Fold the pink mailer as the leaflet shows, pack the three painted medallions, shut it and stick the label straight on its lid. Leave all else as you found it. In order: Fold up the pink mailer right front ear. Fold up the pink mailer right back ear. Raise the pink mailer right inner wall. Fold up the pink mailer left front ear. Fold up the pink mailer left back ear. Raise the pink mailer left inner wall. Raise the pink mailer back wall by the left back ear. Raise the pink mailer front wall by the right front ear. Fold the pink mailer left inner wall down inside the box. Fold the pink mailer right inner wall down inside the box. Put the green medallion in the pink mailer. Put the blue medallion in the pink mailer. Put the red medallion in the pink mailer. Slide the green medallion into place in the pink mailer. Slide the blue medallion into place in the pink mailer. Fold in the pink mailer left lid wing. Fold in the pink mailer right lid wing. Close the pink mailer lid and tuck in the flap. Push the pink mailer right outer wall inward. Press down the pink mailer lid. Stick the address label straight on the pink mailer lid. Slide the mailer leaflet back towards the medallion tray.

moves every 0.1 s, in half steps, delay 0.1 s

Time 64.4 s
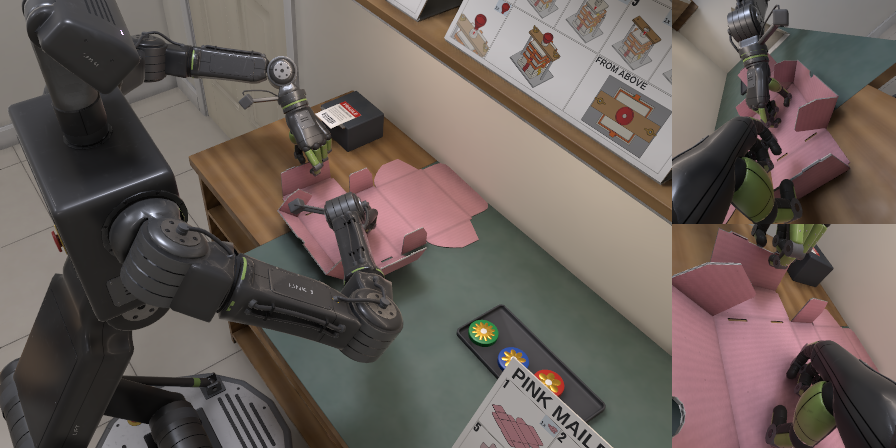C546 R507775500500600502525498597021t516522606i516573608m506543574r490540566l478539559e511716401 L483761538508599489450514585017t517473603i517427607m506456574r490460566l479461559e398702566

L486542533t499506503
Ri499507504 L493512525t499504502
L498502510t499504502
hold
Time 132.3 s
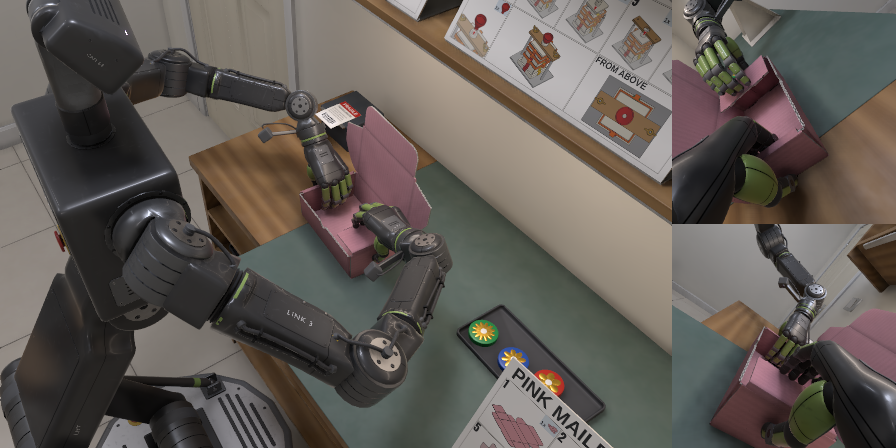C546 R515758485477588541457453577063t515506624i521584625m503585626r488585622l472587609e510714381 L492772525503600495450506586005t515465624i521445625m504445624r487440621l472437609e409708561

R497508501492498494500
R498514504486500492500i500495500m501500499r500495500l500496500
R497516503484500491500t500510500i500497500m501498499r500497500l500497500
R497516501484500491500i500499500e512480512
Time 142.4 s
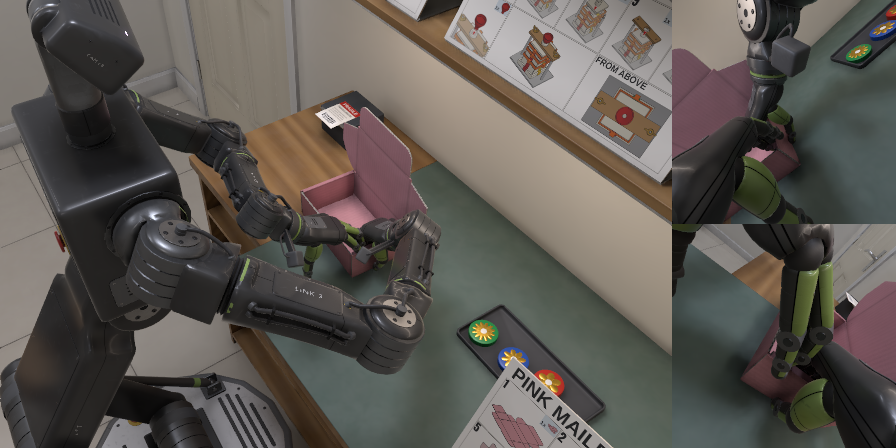C546 R518771481497600506451494587006t515535623i521555624m504557624r488558621l472557609e517704390 L497757466513599504410514459096t515511623i521396624m504393625r487394622l472396603e439727524

hold
Lm500511502
Lm500511503
Lm500512503
hold
Lm499513502
hold
Lm499513502
Rt500507499i500497500m500498499r500499500l501498499 Lm500514502
hold
hold
Rt500508498m500497499r500499500l500499500 Lm500515502
hold
hold
Lm499515502
Lm499516502
hold
hold
hold
Lm500517502
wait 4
Lm499517502
hold
Lm499518502
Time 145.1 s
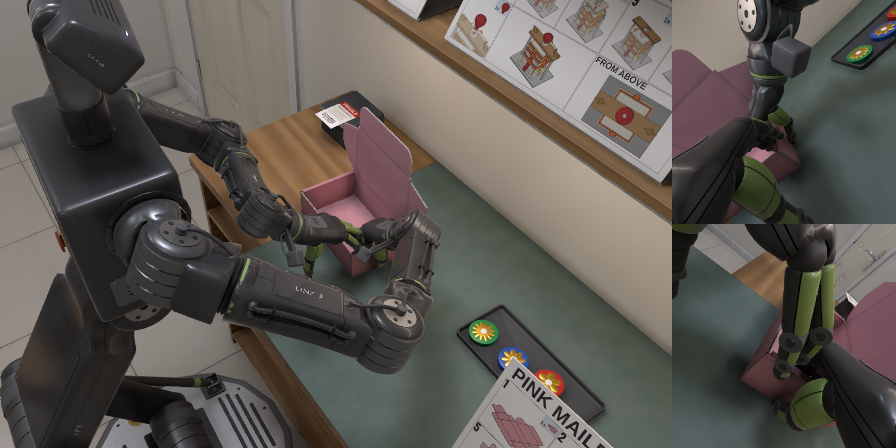C546 R518770481497600506451494587005t515535624i521555625m504556624r488557622l473557609e517704390 L497756466514599505410515459096t515511623i521396624m504395625r487394622l472396603e439726524

hold
Lm500514501
hold
Lm501511501
Lm501509502
Lm501508502
L494512499m501507502
Rm501497498r500499500l499499500 Lm501506502
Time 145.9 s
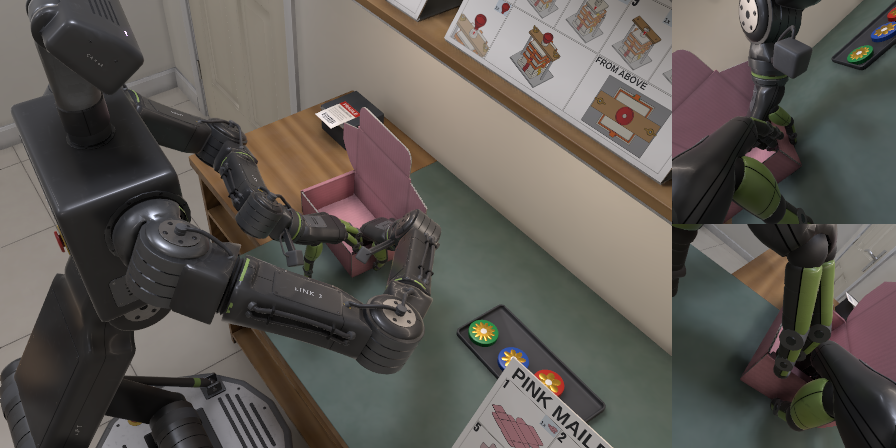C546 R518770481497600506451494587006t515535624i521555625m504556624r488557622l472557609e517704390 L497756466514599505410515458096t515511623i521396624m504400626r487394622l472396603e439726524

hold
Lm501505502
Lm501504502
Rr500498499l501498500 Lm501503501
Lm501502501
hold
Lm501501501
Lm501500502
hold
Lm501499502
hold
Lm501498501
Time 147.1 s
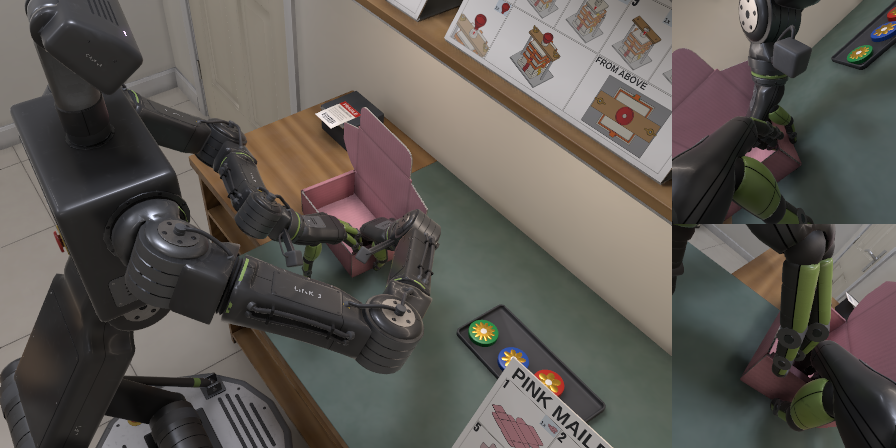C546 R518770481497600506451494587006t515535624i521555625m505556624r487556621l472556610e517704390 L496756466514599505410515458096t515511623i521396624m504398626r487394622l472396603e439726523

hold
Lm501497500
hold
Lm501497500
Lm501497501
Lm501496501
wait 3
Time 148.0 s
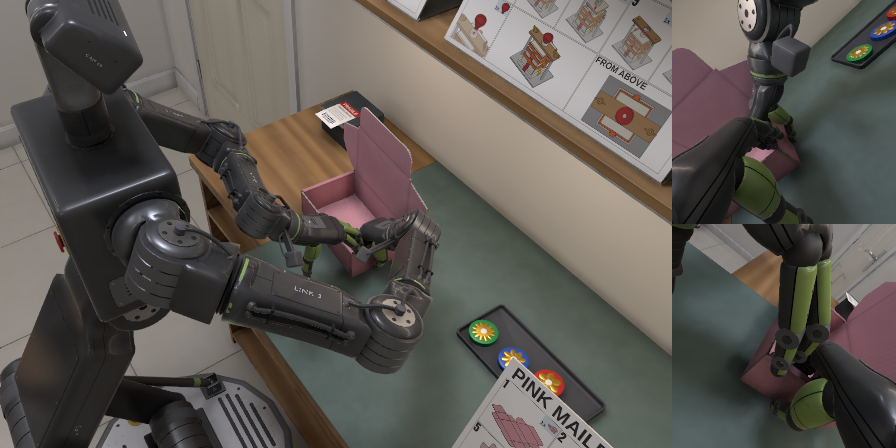C546 R518770481497600506451494587006t515535624i521555625m505556624r487556621l472556610e517704390 L497757466514599505410514458096t515511623i521396624m505392625r487394622l472396603e439727523

Lm500501501
Rt501508497i500498499r500499500l501497499
Lm499504501
Lm499506501
R498504499 Lm499507501
Lm500508502
Lm500509502
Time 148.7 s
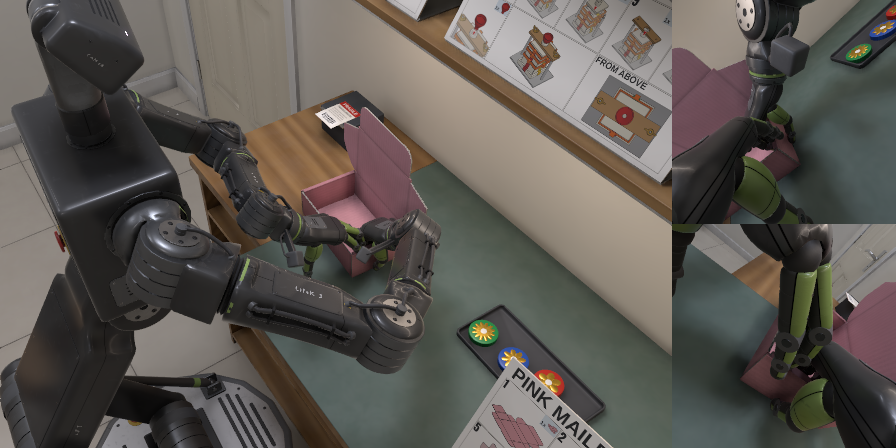C546 R519771481497600506451494587006t515535624i521555625m505556624r487556622l473555609e517704390 L497757466513599504410514459096t515511623i521396624m504390624r487394622l472396603e439727524

Lm500510502
Lm499511502
Lm499512502
hold
Lm500513503
Lm500514503
Lm500515503
hold
Lm499516502
Lm499516502
Lm499517502
Lm500516502
hold
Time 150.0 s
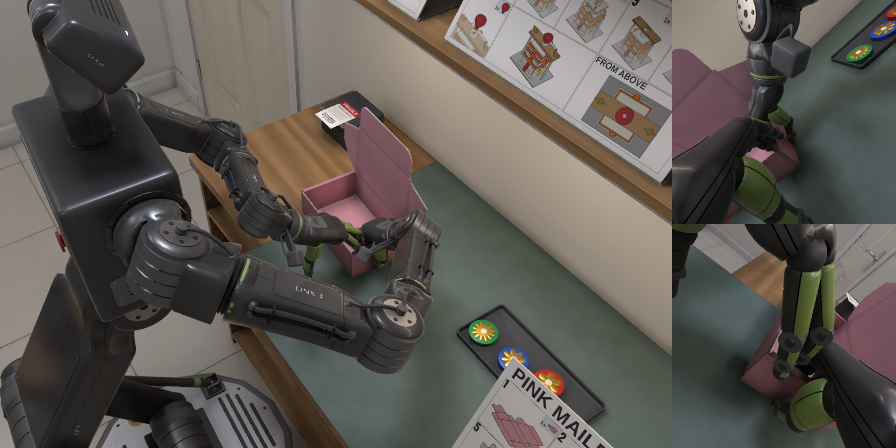C546 R519771481497600506451494587006t515535624i521555625m505556624r487556622l473555609e517704390 L497757466514599505410514459096t515511623i521396624m503394625r487394622l472396603e439726524

Lm500514502
hold
Lm500512502
hold
Lm501511502
Lm501510502
hold
Lm501509502
hold
hold
Lm500508502
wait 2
Lm500508502
Lm501507502
hold
Rr501498499
Lm501506502
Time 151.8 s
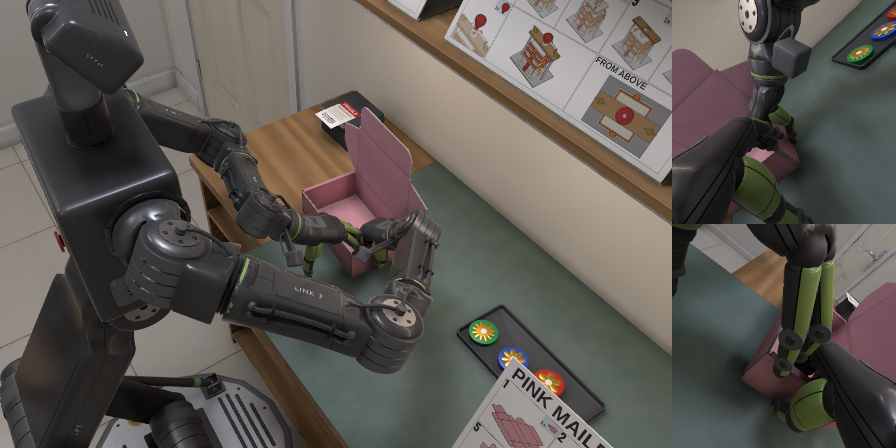C546 R519771481497600506451494587006t515535624i521555625m505556624r488556622l473555609e517704390 L497756466514599505410515458096t515511623i521396624m504396626r487394622l472396603e439726524

hold
Rr500499500
hold
Lm500505501
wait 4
Lm501504501
hold
Lm501504502
hold
hold
Lm500504502
hold
L496508500
L496488500m500503501
L495464502
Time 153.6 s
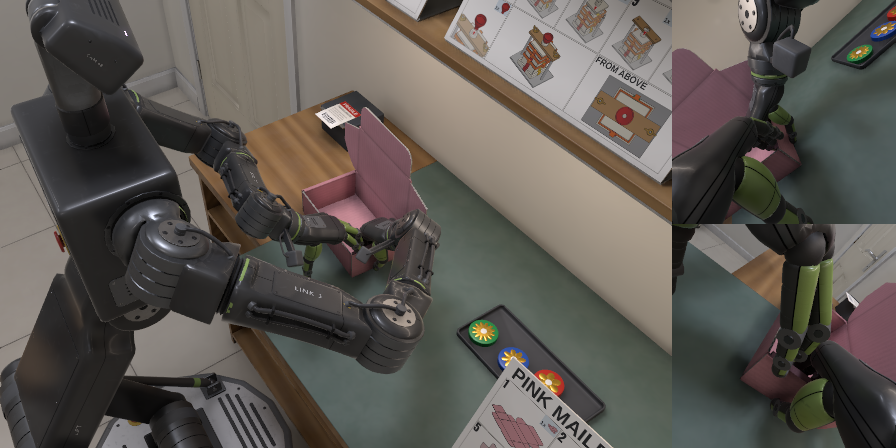C546 R519771481497600506451494587006t515535624i521555625m505555624r488555622l473555609e517704390 L496756466512599505410513458096t515511623i521396624m504397626r487394622l472396603e439726523

L481446524m500501500
L463444554502502501500m500497499
L457452579501506498500e463476580
L459464589498514499500e443470597
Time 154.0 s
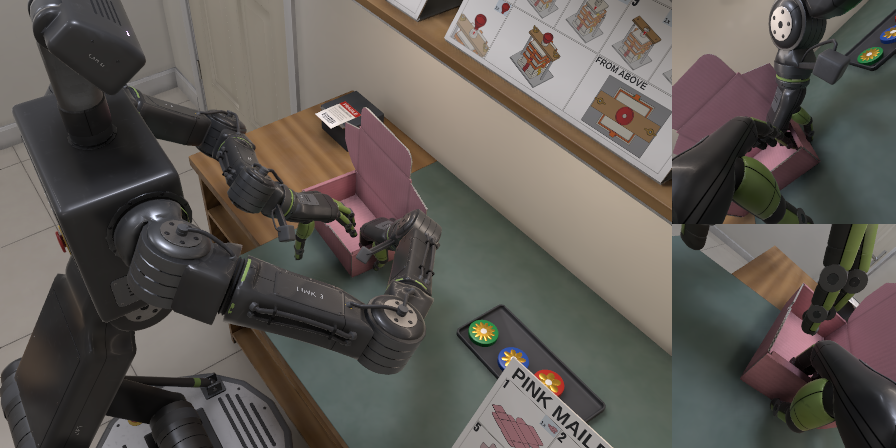C546 R519771481497600506451494587006t515535624i521555625m505555624r488555622l473555609e517704390 L491745476512599504409513460096t515511623i521396624m504396626r487394622l472396603e436723533

L472476595494522504500e419466606
L484484598489530506500e399458607
L487488599486534507500
L487488599486536507500
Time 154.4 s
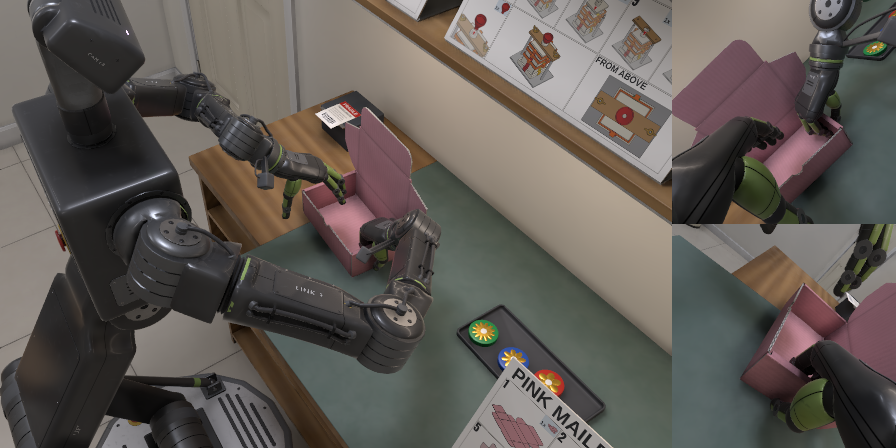C546 R519771481497600506451494587006t515535624i521555625m505555624r488555622l473555609e517704390 L486742497508600495402507479096t515511623i521396624m504395626r487394622l472396603e415714556

L488486597486536507500
L489488596486534507500
L489488596486534507500
L489488596485536504500
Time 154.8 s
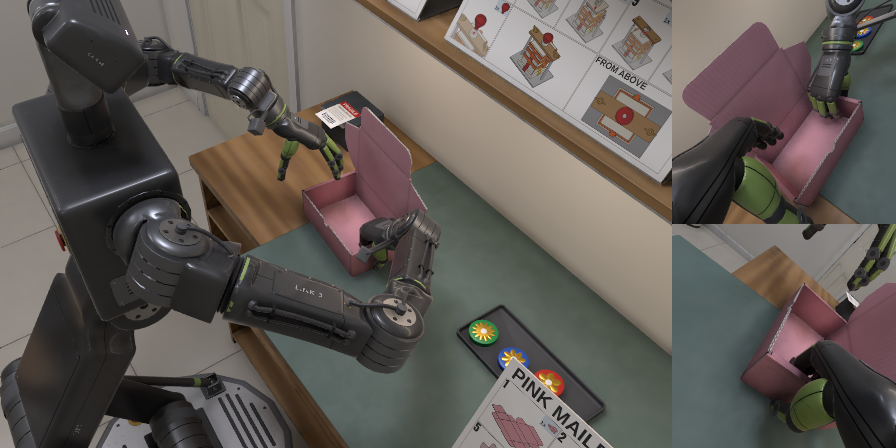C546 R519771481497600506451494587006t515534624i521555625m505555624r488555622l473555609e517704389 L484739518500599484400501505096t515511623i521396624m504395626r487394622l472396603e395702567

L489488596485536504500
L490488589487534505500
L493490556489524504500
hold
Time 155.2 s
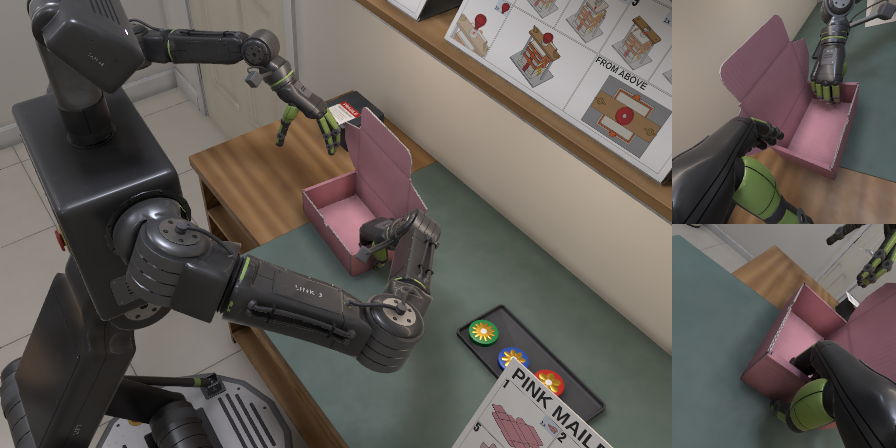C546 R519771481497600505451494587006t515534624i521555625m505555623r488555622l473555609e517704389 L482737536493597475404500527096t515511623i521396624m504395626r487394622l472396603e389697569

L499498497500502500500
hold
hold
Rt500509498m499499500r500498499
L497500497
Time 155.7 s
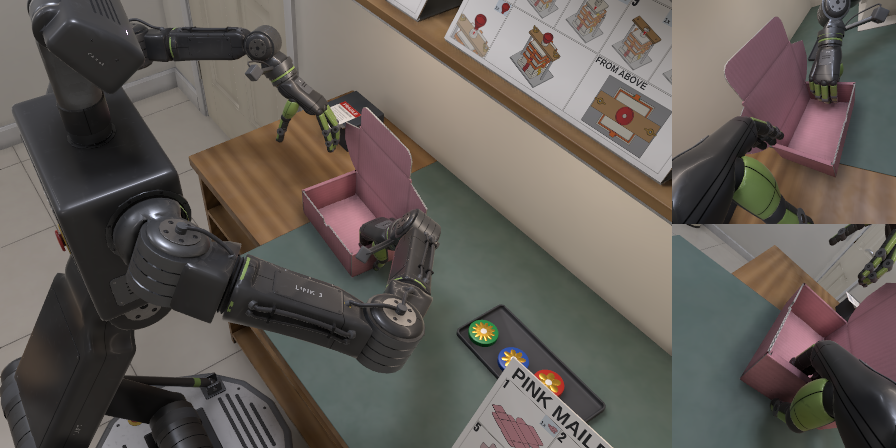C546 R519771481497600505451494587006t515534624i521555625m504555624r488555621l473555609e517704390 L482737536493597475404500527096t515511623i521396624m504395626r487394622l472396603e389697569

L498500495
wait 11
L499498497
hold
hold
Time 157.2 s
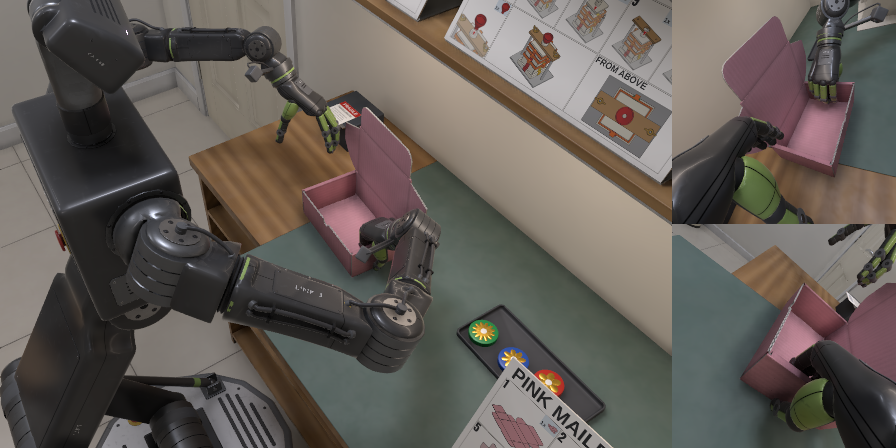C546 R519771481497600505451494587006t515534624i521555625m504555624r488555621l472555609e517704390 L482737535493597475404500527096t515511623i521396624m504395626r487394622l472396603e389697569

hold
hold
hold
hold
hold
hold
Rm501498499r500499500l499499499
hold
hold
hold
hold
hold
hold
Rt499509497r500498499l501499500
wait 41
R498496499t500504499i500499500m500499500r500499500
R498482499t500499500i500501500m500501500r500501500l500501500
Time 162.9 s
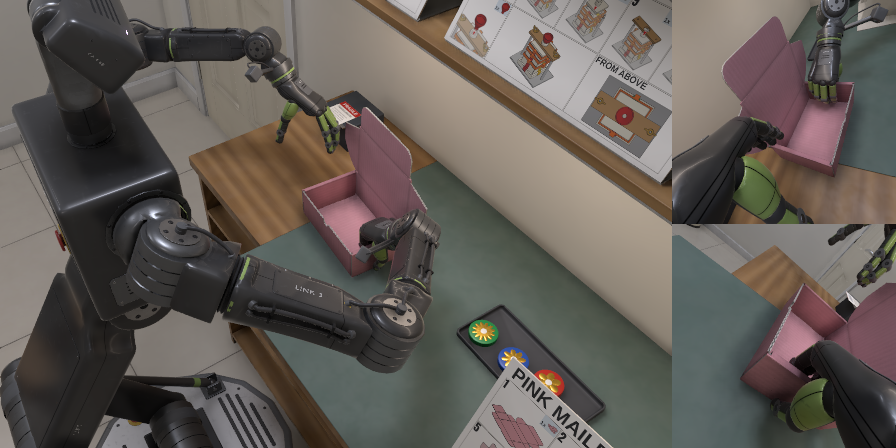C546 R518770481497600505451494587006t515535624i521556625m504555624r487555621l473555609e517704390 L482737535493597475404500527096t515511623i521396624m504395626r487394622l472396603e389697569

R498442499t500497500i500502500m500502500r500503500l500503500
R496406498t500495500i500504500m500504500r500505500l500505500
R497394492501504498500t500488500i500513500m500512501r500514500l500512500e513448480
R498402488498512499500t500479500i500524500m500521501r500525500l500524501e510448476
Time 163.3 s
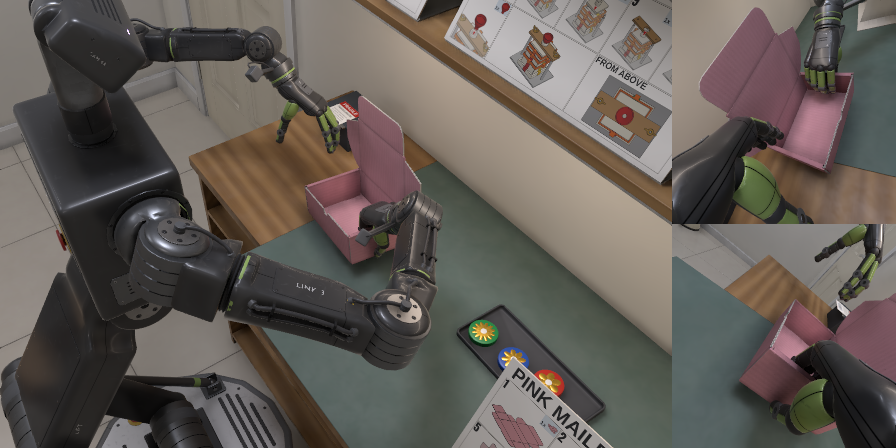C546 R518754481498600506452494588018t515528624i521561625m504561624r487561621l473561609e519696386 L482737535493597475404500527096t515511623i521396624m504395626r487394622l472396603e389697569

R506436481497524501500t500483500i500519500m500517501e504464471
R514474473497532501500i500512500m500514500l501513499e498476464
R516494468497536501500l500506499
R516498468497538501500
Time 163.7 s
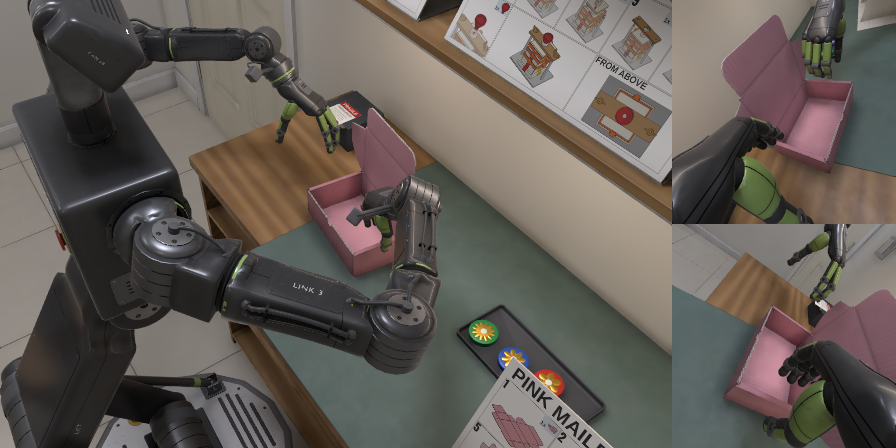C546 R521746476499600504472496596054t515512624i522581625m504581625r487582621l473582609e519690378 L482737535493597475404500527096t515511623i521396624m504395626r487394622l472396603e389697569

R515500470496538500500
R515500470496538498500
R515498470498538499500
R517498470497538501500
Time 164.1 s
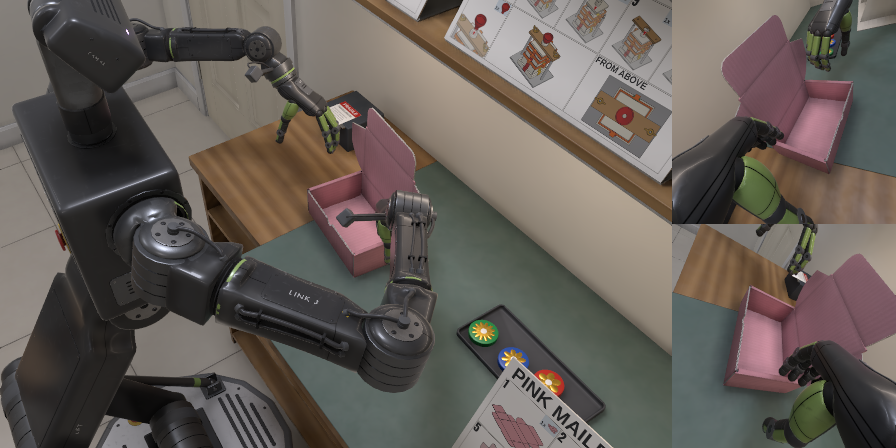C546 R524746469500600502501498600056t515511624i522581625m504582625r487583621l473585609e517687370 L482737535493597475404500527096t515511623i521396624m504395626r487394622l472396603e389697569

R520502469496536500500
R524504471497536501500
R527506473500538500500
R533506473500538500500
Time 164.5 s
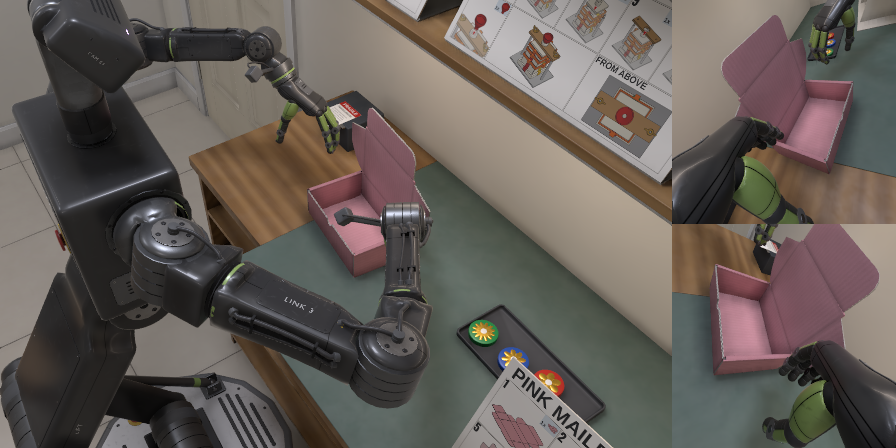C546 R530747463500600500529500596056t515511624i522581625m504582625r487583621l473585609e514687365 L482737535493597475404500527096t515511623i521396624m504395626r487394622l472396603e389697569

R535506474500538500500
R537506475498538499500
R535508474498538499500
R535508474500538500500
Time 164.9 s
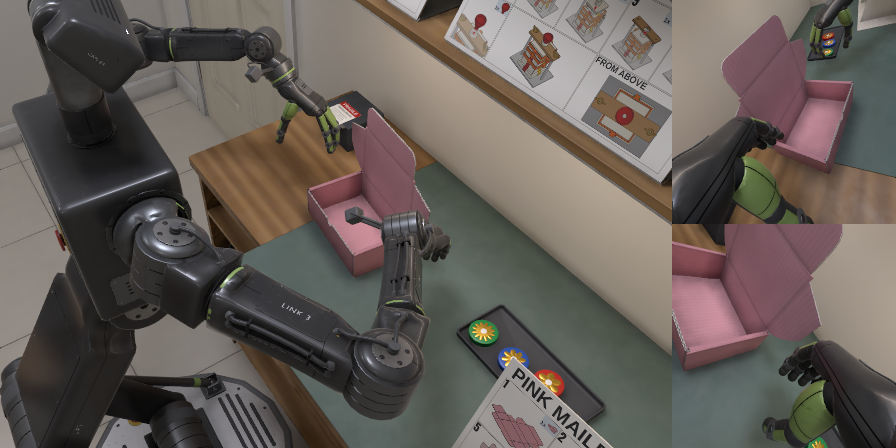C546 R538749458500600500555500584056t515511624i522581625m504582625r487583621l473585609e513688363 L482737535493597475404500527096t515511623i521396624m504395626r487394622l472396603e389697569

R537508475500538500500e499500497
R537508475500538500500
R537506475500538500500
R537508475500538500500
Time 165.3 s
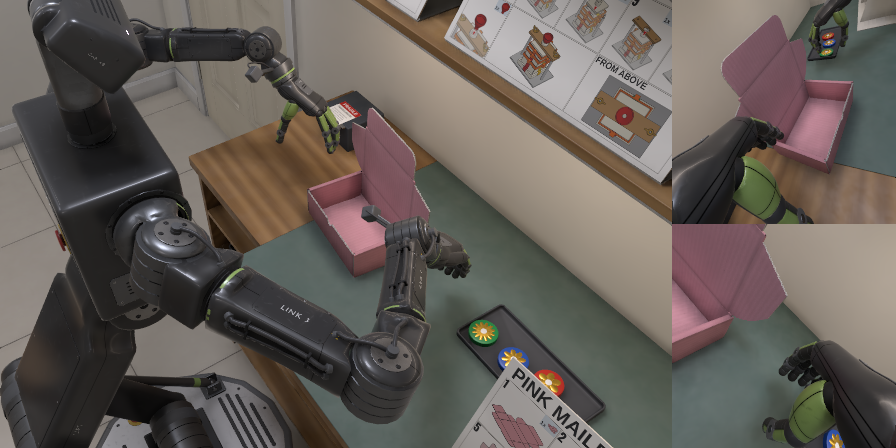C546 R547751452500600500576500565056t515511624i522581625m504582625r487583621l473585609e513689362 L482737535493597475404500527096t515511623i521396624m504395626r487394622l472396603e389697569

R537508475500536500500
R537506475498536499500
R535506474498538499500
R535508474500538500500
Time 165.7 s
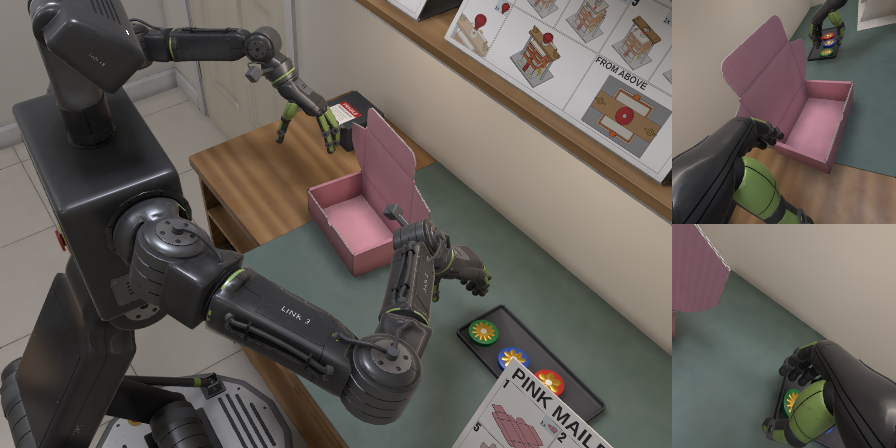C546 R554752447500600500590500544056t515511624i522581625m504582625r487583621l473585609e513690363 L482737535493597475404500527096t515511623i521396624m504395626r487394622l472396603e389697569

R537508475500538500500
R537508475500538500500
R537508475498538499500e509500519
R537508475498538499500e507504518
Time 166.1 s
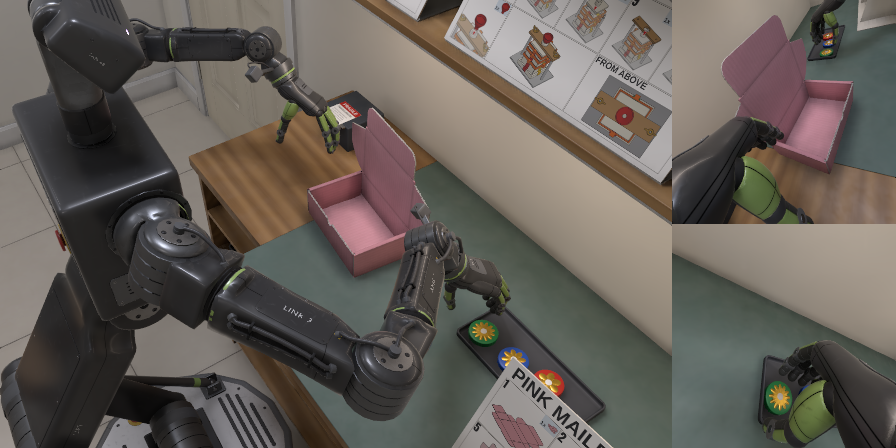C546 R563755441500600500599500513056t515511624i522581625m504582625r487583621l473585609e514692366 L482737535493597475404500527096t515511623i521396624m504395626r487394622l472396603e389697569

R537506475500536500500e506508520
R532506477500534500500e506506520
R520502485499522497500 L498498499
hold
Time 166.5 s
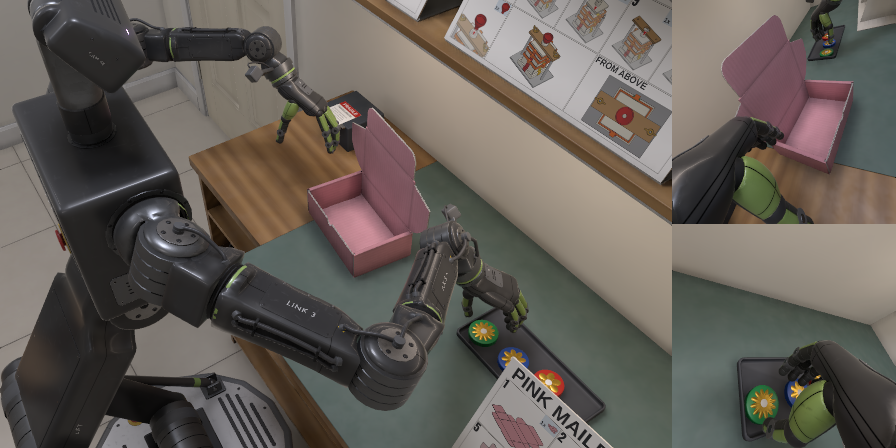C546 R570756437500600500599500489056t515511624i522581625m504582625r487583621l473585609e515693369 L482737535493597475404500527096t515511623i521396624m504395626r487394622l472396603e389697569

R498498499500500500500
hold
hold
hold
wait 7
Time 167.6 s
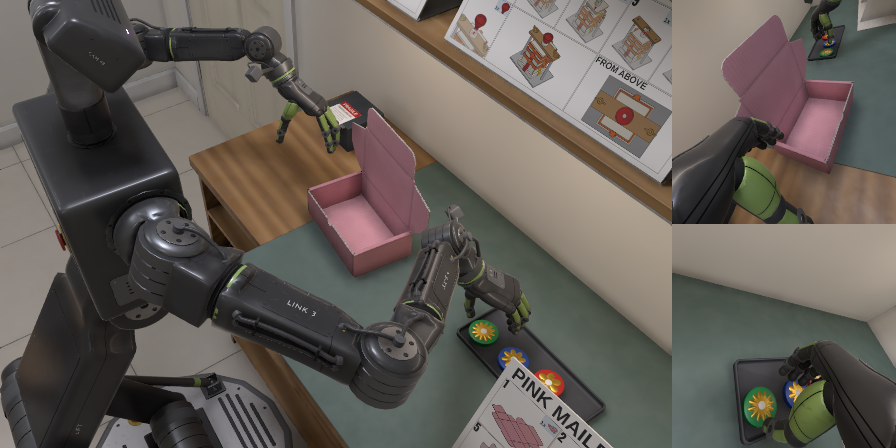C546 R570757437500600500599500489057t515511624i521583626m504583625r487583621l473585609e515693370 L482737535493597475404500527096t515511623i521396624m504395626r487394622l472396603e389697569

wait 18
Ri499501500
Rt500498501i500503501m500501501
Rt500492501i501509501m500506501r500489497l500496500
Rt500484500i502517500m501514501r501469483l503475496
Rt500481499i502518499m502520500r502459459l507456477
Rt500484498i501511499m502517499r503472453l506462459
Ri501507498m501510499r501489468l503481460
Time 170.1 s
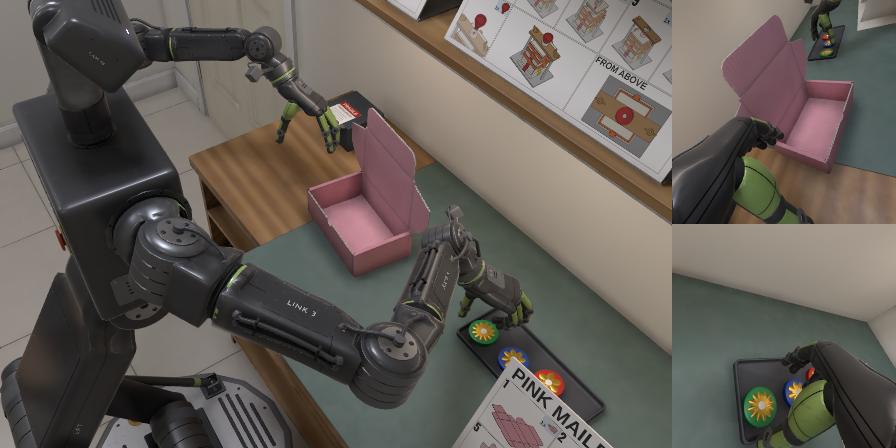C546 R570757437500600500599500489096t515491624i523603625m506602626r489540582l479541586e515693370 L482737535493597475404500527096t515511623i521396624m504395626r487394622l472396603e389697569

hold
Rr500500498l500501489
Rr500500498l500501496
Rt500510501i500496500m500495500r500501496l500501497
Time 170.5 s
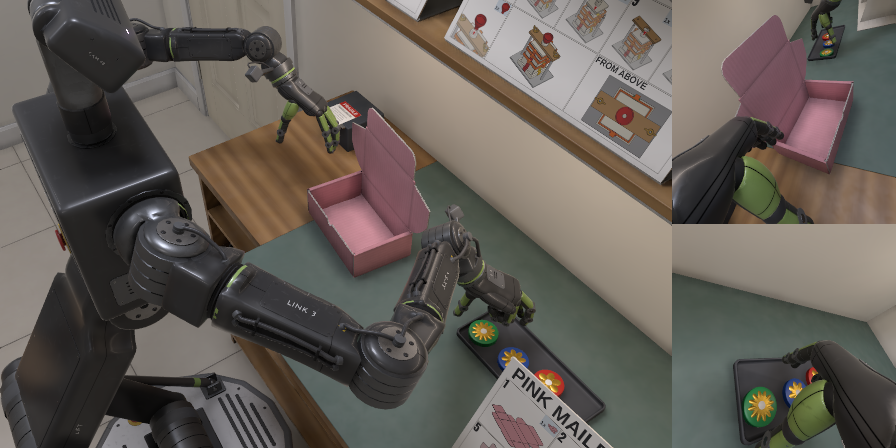C546 R570757437500600500599500489096t515488623i524603625m506606626r490539570l479538562e515693370 L482737535493597475404500527096t515511623i521396624m504395626r487394622l472396603e389697569

R496504498t500512502i500489500m500488500
R496510498500502500500t500515501
R496514498t500511500m500489500
R496514498500502500500t500502500i500498499m500495500
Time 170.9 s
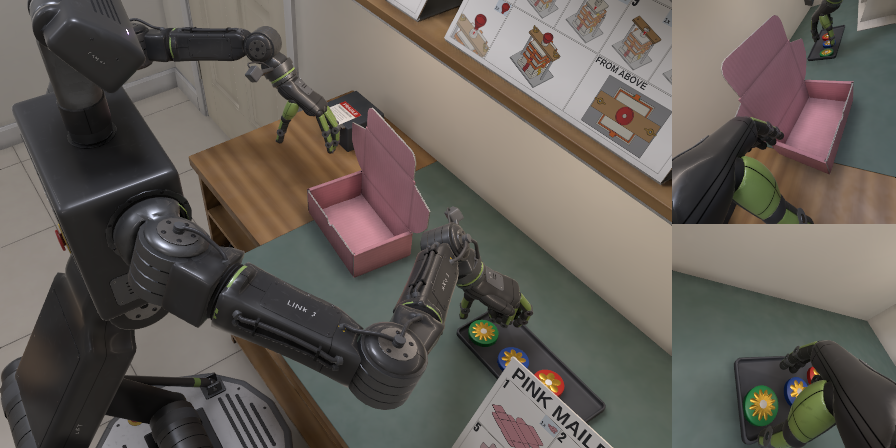C546 R570758437500600500599500489076t515502625i523591626m506595625r490540566l478539560e515694370 L482737535493597475404500527096t515511623i521396624m504395626r487394622l472396603e389697569

R497514497t500507500i500497500m500494499r500500499l501500499
R497514497t500503500i500495500m500496500
R499512497500502500500t501509500
R498512499t501519498i500490500m500491499r500500497l500500498
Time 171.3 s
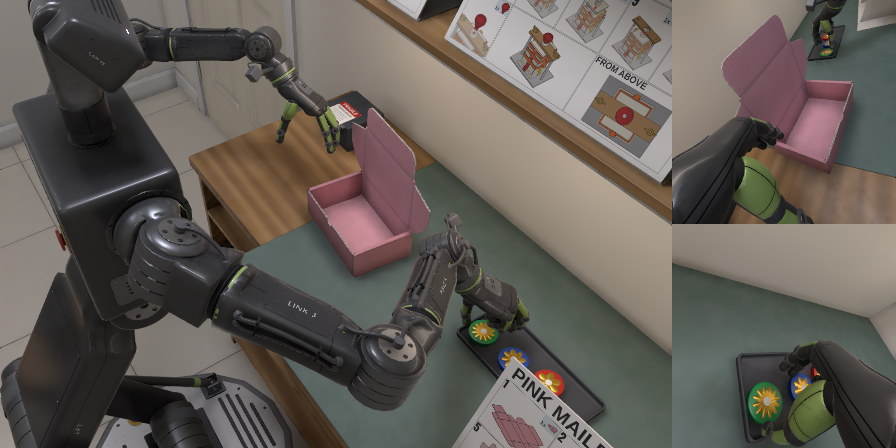C546 R570762436500600500599500488063t515509625i523587625m506587625r490540566l479539559e515696370 L482737535493597475404500527096t515511623i521396624m504395626r487394622l472396603e389697569

R496512498t500498500i500499500m500499500r500500501l500500501
R496514498500502500500r500500501l500500501
R496514498
R496514498
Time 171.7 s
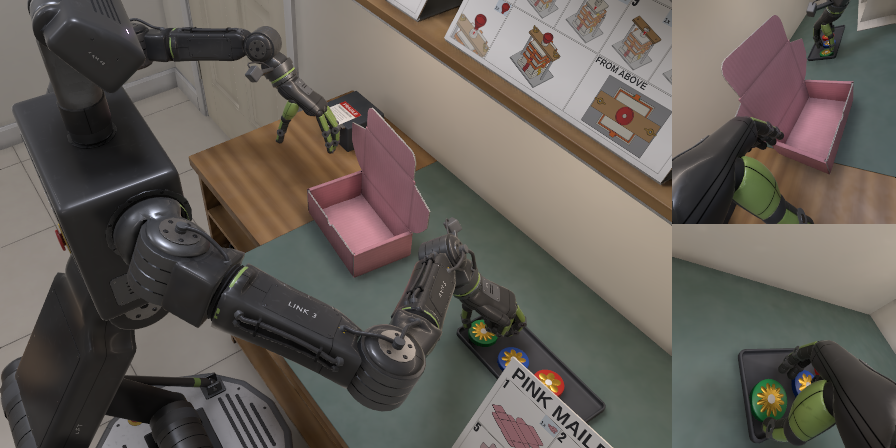C546 R570765436500600500599500486062t515508625i523585625m506586625r490540566l479539560e514697371 L482737535493597475404500527096t515511623i521396624m504395626r487394622l472396603e389697569

R496518498i500501500
R498522499
R498514499
R498504499
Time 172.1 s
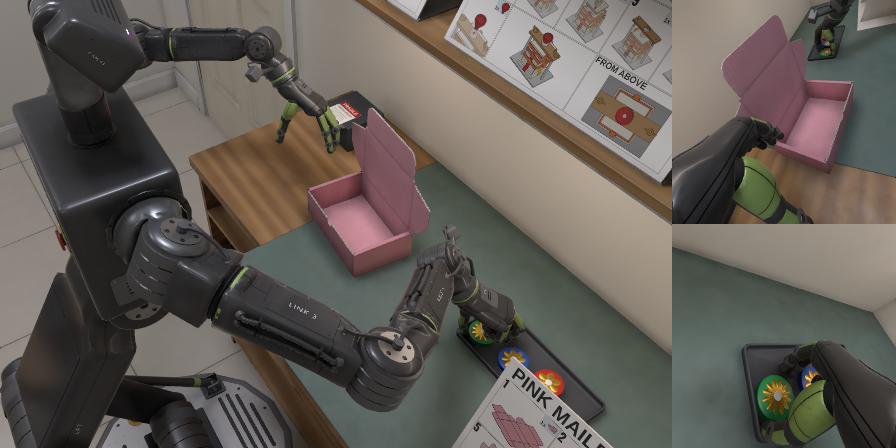C546 R570769436500600500599500486063t515508625i523586625m506586625r490540566l479539560e514699372 L482737535493597475404500527096t515511623i521396624m504395626r487394622l472396603e389697569

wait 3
R501500498
R505502498
R508502497
R508502497m500502501
